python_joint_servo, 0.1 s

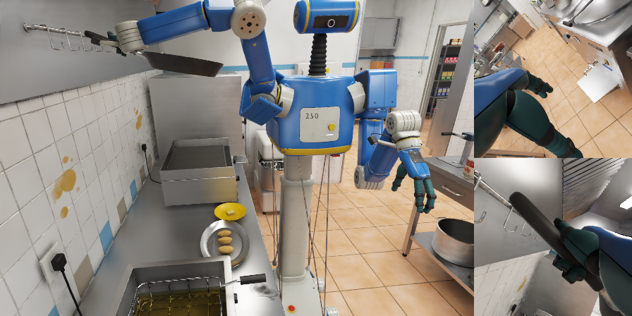R joints 137 40 107 93 -50 63 -59, 91 -725 794, -60 -46 -66, -73 -2 68, 0, tips 56 102 76, 22 38 73, 6 34 65. L joints 16 -4 -8 136 -9 -115 6, 467 139 401, 0 0 -100, -100 0 0, 96, tips 15 12 123, 21 -106 124, 4 -106 125. Torso joints 848. Base. Camera 1085 -393 793, -93 6 -37, 8 100 -2
right.servo_j([2.399, 0.702, 1.861, 1.624, -0.867, 1.092, -1.037])
right.gripper.move(0.000)
right.move_thumb(0.056, 0.102, 0.076)
right.move_index(0.022, 0.038, 0.073)
right.move_middle(0.006, 0.034, 0.065)
left.servo_j([0.285, -0.063, -0.138, 2.376, -0.165, -2.014, 0.109])
left.gripper.move(0.096)
left.move_thumb(0.015, 0.012, 0.123)
left.move_index(0.021, -0.106, 0.124)
left.move_middle(0.004, -0.106, 0.125)
torso.move(0.848)
base.move(0.000, 0.000, 0.000)

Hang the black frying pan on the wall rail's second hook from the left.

right.servo_j([2.420, 0.706, 1.863, 1.612, -0.866, 1.112, -1.092])
right.move_thumb(0.065, 0.095, 0.080)
right.move_index(0.022, 0.039, 0.068)
right.move_middle(0.005, 0.038, 0.058)
left.servo_j([0.282, -0.062, -0.135, 2.378, -0.162, -2.012, 0.107])
